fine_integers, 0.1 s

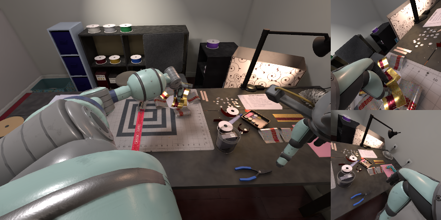R 449 60 311, 0 0 -100, 100 0 0, 96, tips 15 -12 123, 21 106 124, 4 106 125, -13 107 122. L 551 569 84, -1 0 -100, -81 -59 1, 5, tips 15 -36 125, 21 -56 126, 4 -56 125, -13 -50 121. Camera 98 68 611, 43 60 -67, 81 -59 -1
44931,5970,31063,22214,22211,-2,9600,1492,-1201,12307,2112,10563,12424,394,10632,12533,-1256,10667,12163,55090,56947,8418,27901,-14245,-110,502,1547,-3583,12457,2073,-5556,12551,399,-5614,12473,-1293,-5026,12141

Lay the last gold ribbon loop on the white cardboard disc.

44951,5925,31053,22216,22207,-1,9600,1492,-1200,12307,2112,10562,12425,393,10631,12533,-1256,10666,12164,55480,62477,7847,27856,-14369,-131,411,1557,-3653,12443,2069,-5579,12527,398,-5672,12476,-1289,-5040,12134
